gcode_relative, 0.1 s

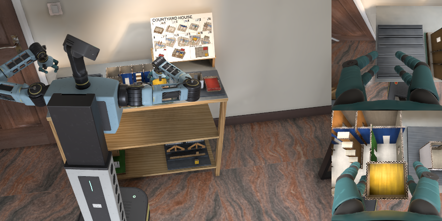R 525 -296 139, 54 10 -84, 18 -98 0, 112, tips 19 -64 131, 19 64 131, -19 53 134, -19 -55 134. L 450 338 261, 52 9 -85, 18 -98 0, 35, tips 19 26 131, 19 -26 131, -19 -26 131, -19 26 131. Base. Camera -1133 -498 1307, 76 8 -65, 7 -100 -4

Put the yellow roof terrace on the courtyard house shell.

T1 G91 G1 X-0.4 Y0.2 Z3.7 A0.0 B0.0 C0.0 S111.5
T2 G91 G1 X0.0 Y0.0 Z0.0 A0.0 B0.0 C0.0 S35.8
